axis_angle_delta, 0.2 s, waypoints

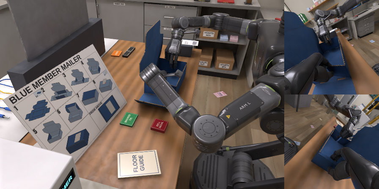R 464 -119 55, 1 3 -100, 5 100 3, 13, tips 15 39 122, 23 67 124, 6 67 124, -10 40 61, -22 39 57. L 463 108 44, -17 -26 -95, -21 95 -22, 0, tips 10 -46 123, 16 -56 126, 7 -45 62, -11 -42 56, -22 -42 51. Base. Camera 299 948 637, 25 -77 -59, -95 -31 0

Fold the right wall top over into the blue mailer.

right position: -0.1 0.0 -1.8; rotation: -0.99 0.11 0.01 5.1; gripper: 1.2; thumb: 0.0 0.1 0.0; index: 0.0 0.0 0.0; middle: 0.0 0.0 0.0; ring: 0.0 0.0 0.2; little: 0.0 0.0 0.0
left position: -0.1 0.2 -1.4; rotation: 0.11 0.99 -0.04 2.3; thumb: 0.7 -1.3 -0.6; index: 0.3 1.8 -0.8; middle: 0.0 0.0 0.0; ring: 0.0 -0.1 0.0; little: 0.1 0.1 0.1
base: 0.0 0.0 0.0
